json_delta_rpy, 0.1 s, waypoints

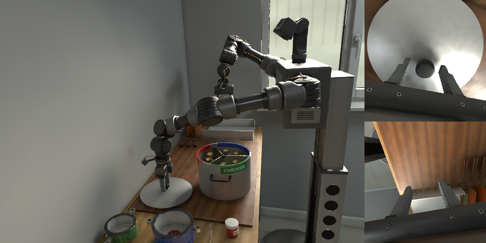R 420 -169 314, 0 0 -100, 100 0 0, 54. L 674 321 56, 0 0 -100, 1 -100 0, 60. Base. Camera 298 1315 709, 25 -92 -31, -97 -23 -9

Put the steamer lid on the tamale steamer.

{"right": {"position": {"x": -0.6, "y": 0.6, "z": 0.1}, "rotation": {"roll": 0.5, "pitch": 0.0, "yaw": 0.0}}, "left": {"position": {"x": -0.6, "y": 0.0, "z": -0.8}, "grip": 0.02}}
